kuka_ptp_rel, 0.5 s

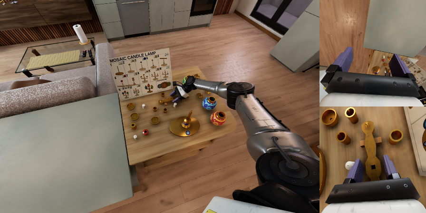R joints 50 56 -80 51 142 -56 77, 544 -480 30, 30 65 -70, 91 -42 0, 52. L joints 116 64 -96 118 108 -100 124, 420 310 445, 0 0 -100, 93 -36 0, 94. Torso joints 393. Base. Camera 212 -46 749, 40 -36 -84, -66 -75 0

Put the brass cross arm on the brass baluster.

R: PTP_REL {A1 -0.04, A2 0.10, A3 0.04, A4 0.27, A5 -0.08, A6 0.29, A7 -0.12}
R: GRIP(11.6)
